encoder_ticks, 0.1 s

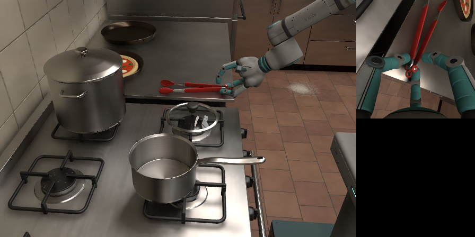R joints 42 -7 35 103 86 17 -40, 512 -347 925, 72 -27 -64, 0 -92 38, 29, tips 0 -24 179, 22 13 179, -21 12 179. Camera 586 863 1604, 7 -82 -57, -100 -8 0
2531,1968,2446,3221,3025,2237,1589,29,0,-24,179,22,13,179,-21,12,179

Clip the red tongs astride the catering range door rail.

2531,1968,2448,3219,3027,2236,1586,24,0,-25,179,17,10,179,-16,9,178
